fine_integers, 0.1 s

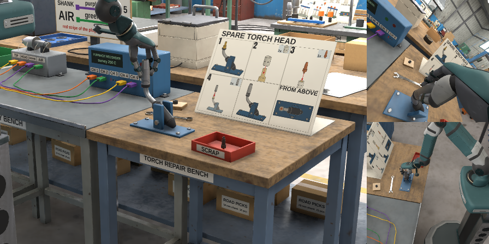R 478 -232 171, 3 -9 -100, 90 -43 7, 17, tips 14 30 124, 25 60 125, 6 63 125. Base. Camera -1125 -1065 582, 87 38 -30, 40 -91 1
47798,-23169,17088,25837,16206,-327,1705,1410,2962,12425,2470,6031,12523,627,6303,12463,0,0,0

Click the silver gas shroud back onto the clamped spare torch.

47803,-23170,17001,25851,16204,-323,1885,1405,2752,12425,2464,6230,12519,638,6507,12465,10,0,-1
